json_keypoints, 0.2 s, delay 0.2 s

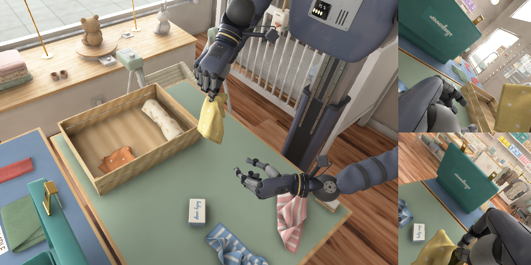R 460 -80 1138, 14 4 -99, 96 25 14, 0, tips 14 38 125, 17 51 126, 7 45 63, -10 43 56, -22 42 51. L 454 64 976, 5 -99 -10, -100 -5 -1, 20, tips 15 -22 124, 15 -71 125, 6 -43 75, -10 -40 66, -21 -39 59. Base. Camera 872 329 1604, -46 -51 -72, -76 65 3
{"right": {"points": [443.8, -83.9, 1257.1, 450.4, -82.2, 1136.9, 469.6, -77.2, 1139.7], "thumb": [14.2, 37.7, 125.2], "index": [16.6, 51.3, 125.6], "middle": [6.5, 44.7, 62.7], "ring": [-10.1, 42.9, 55.7], "little": [-21.7, 41.8, 51.1]}, "left": {"points": [447.5, 182.8, 987.9, 434.2, 62.5, 975.3, 473.9, 64.7, 975.7], "thumb": [15.3, -22.5, 124.1], "index": [14.9, -71.2, 125.0], "middle": [6.4, -43.4, 74.7], "ring": [-9.8, -40.1, 66.4], "little": [-21.3, -38.6, 59.2]}, "base": [0.0, 0.0, 0.000]}

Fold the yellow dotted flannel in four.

{"right": {"points": [443.6, -83.6, 1256.6, 450.4, -82.0, 1136.4, 469.7, -76.9, 1139.2], "thumb": [17.3, 62.0, 115.7], "index": [21.3, 28.2, 115.1], "ring": [-10.3, 43.1, 55.3], "little": [-21.3, 41.8, 51.2]}, "left": {"points": [447.7, 182.9, 987.8, 434.1, 62.7, 975.0, 474.2, 64.8, 975.5], "thumb": [14.9, -22.3, 124.0], "index": [14.7, -71.4, 125.0], "middle": [6.6, -43.6, 74.6], "ring": [-9.8, -39.6, 65.9], "little": [-21.0, -39.1, 59.5]}, "base": [-0.1, 0.0, 0.000]}
